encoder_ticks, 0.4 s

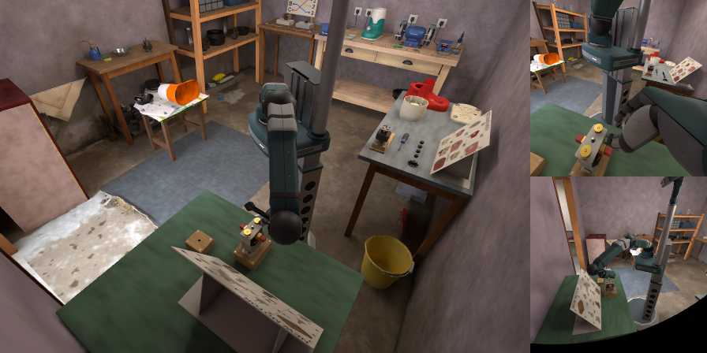R joints -66 63 51 113 -132, 291 438 242, 28 -47 -84, -87 -50 -1, 16, tips 15 25 124, 15 69 125, 7 43 74. Torso joints 758. Base. Camera 527 912 883, -32 -67 -67, -91 42 2
1294,2767,2630,3339,544,16,15,25,124,15,69,125,7,43,74,758,0,0,2048

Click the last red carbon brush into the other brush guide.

done
